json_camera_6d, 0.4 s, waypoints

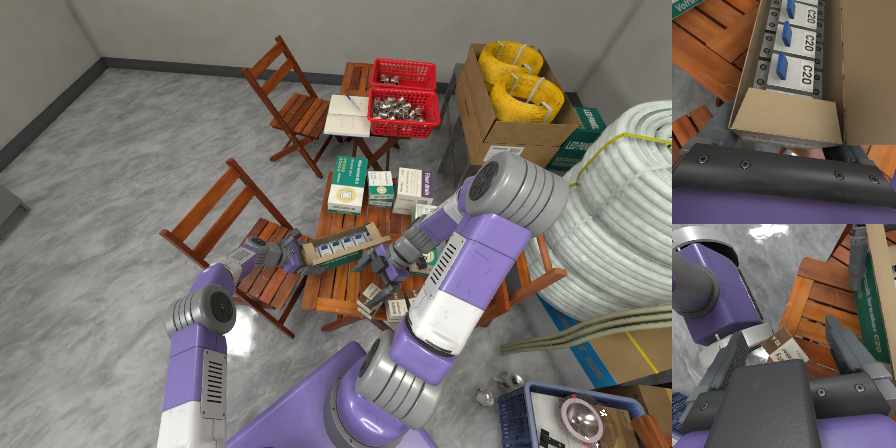R 80 163 836, -55 63 55, -35 -77 53, 94. L -67 113 1014, 72 15 68, 35 77 -53, 82. Camera 1449, 0 -57 -82
{"right": {"position": [0.080, 0.163, 0.836], "rotation": [-0.759, -0.102, -0.643, -0.348, -0.770, 0.534], "gripper": 0.094}, "left": {"position": [-0.067, 0.113, 1.014], "rotation": [0.605, -0.619, -0.500, 0.349, 0.771, -0.533], "gripper": 0.082}}

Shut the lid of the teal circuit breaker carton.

{"right": {"position": [0.069, 0.136, 0.852], "rotation": [-0.759, -0.102, -0.643, -0.348, -0.770, 0.534], "gripper": 0.094}, "left": {"position": [-0.067, 0.113, 1.014], "rotation": [0.605, -0.619, -0.500, 0.349, 0.771, -0.532], "gripper": 0.072}}
